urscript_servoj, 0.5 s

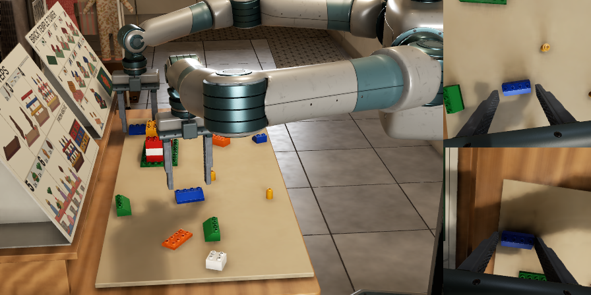R joints 92 17 -105 53 100 -80 113, 785 -177 31, -1 0 -100, -98 -20 0, 75. L joints 95 42 -100 112 -89 82 2, 563 200 60, 0 -1 -100, -92 -39 0, 75. Torso joints 628. Base. Camera 289 1445 711, 14 -90 -41, -99 -15 -2
servoj([1.6014, 0.3051, -1.8286, 0.9240, 1.7467, -1.3908, 1.9665]) # right
rq_move(105) # right
servoj([1.6573, 0.7303, -1.7484, 1.9471, -1.5563, 1.4295, 0.0350]) # left
rq_move(105) # left
set_torso([0.628])
set_base([0.000, 0.000, 0.0000])

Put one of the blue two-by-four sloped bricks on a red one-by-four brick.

servoj([1.5998, 0.3036, -1.8282, 0.9194, 1.7465, -1.3915, 1.9635]) # right
rq_move(161) # right
set_base([0.000, 0.000, 0.0002])
